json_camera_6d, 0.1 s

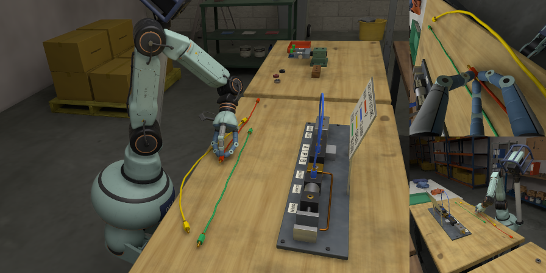R 61 59 1366, -12 94 -31, 23 33 92, 8, tips 0 -15 147, 10 3 145, -10 3 145. Base. Camera 706, -8 -89 -46
{"arm": {"position": [0.061, 0.059, 1.366], "rotation": [-0.964, -0.042, 0.261, 0.234, 0.328, 0.915], "gripper": 0.008, "thumb": [0.000, -0.015, 0.147], "index": [0.010, 0.003, 0.145], "middle": [-0.010, 0.003, 0.145]}, "base": [0.000, 0.000, 0.000]}

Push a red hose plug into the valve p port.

{"arm": {"position": [0.070, 0.031, 1.351], "rotation": [-0.960, 0.052, 0.275, 0.279, 0.255, 0.926], "gripper": 0.000, "thumb": [0.000, -0.015, 0.147], "index": [0.000, 0.000, 0.140], "middle": [0.000, 0.002, 0.141]}, "base": [0.000, 0.000, 0.000]}
